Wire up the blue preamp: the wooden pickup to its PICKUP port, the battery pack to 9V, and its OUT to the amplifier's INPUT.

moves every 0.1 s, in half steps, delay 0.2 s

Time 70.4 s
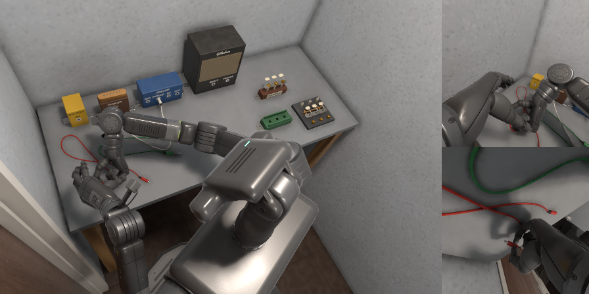C557 R440753361456541420564576504000t518536607i520555609m507545562r490543556l478542551e522720395 L446722359499561580596523484096t515512623i521394624m504394625r487393622l472396602e485750257

R507498489496496501500
R506498487496496499500
R507500489496498499500
R507500489496498499500
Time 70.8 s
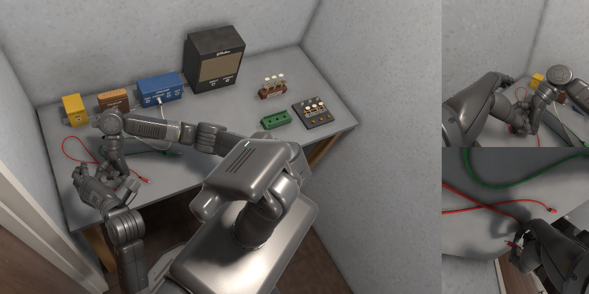C557 R441752359458538418565576502000t518536607i520555609m507545562r490543556l478542551e522721395 L446722359499561580596523484096t515512623i521394624m504394625r487393622l472396602e485750258

R507500489496498501500
R506498487496496501500
R504498487496496499500
R505498489496496499500
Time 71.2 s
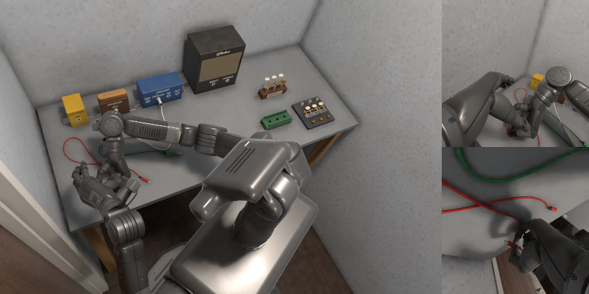C557 R442753357460536416565576501000t518536607i520555609m507545562r490543556l478542551e522722394 L446722359499561580596523484096t515512623i521394624m504394625r487393622l472396602e485750258

R507498489496498499500
R507498489496498501500
R507498489496498501500
R505500489496496499500e500498502
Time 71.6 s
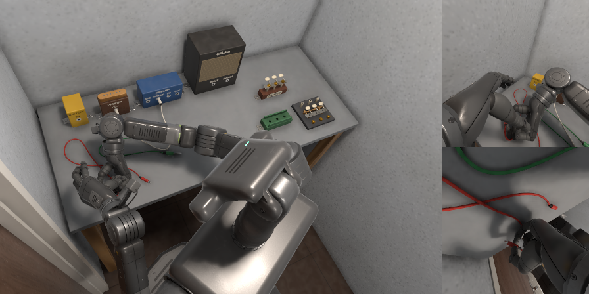C557 R443752354462534414566575501000t518536607i520555609m507545562r490543556l478542551e522722394 L446722359499561580596523484096t515512623i521394624m504394625r487393622l472396602e485750258

R506500487496496499500e500496502
R507500489496498499500e500496502
R507498489496498499500e502500502
R507500489494496499500e500502502
